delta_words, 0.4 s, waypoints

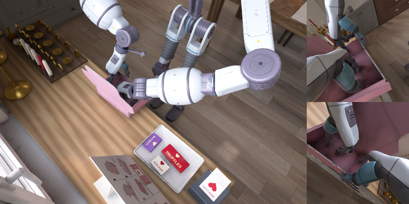R -143 882 765, -3 92 40, -66 28 -70, 25, tips 73 37 147, 36 133 153, 8 33 110. L -75 938 625, 1 100 1, 78 0 -63, 28, tips 22 -34 152, 29 -81 153, 6 -84 153. Camera 1720, 5 83 55, 100 -6 0

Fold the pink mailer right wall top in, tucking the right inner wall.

R left 8 down 13 away 4 tipaway 1 cw 2 close 15t505510496i491494502m500501496 L right 5 down 21 away 2 tipaway 0 open 7t500503501i501495501m500497502
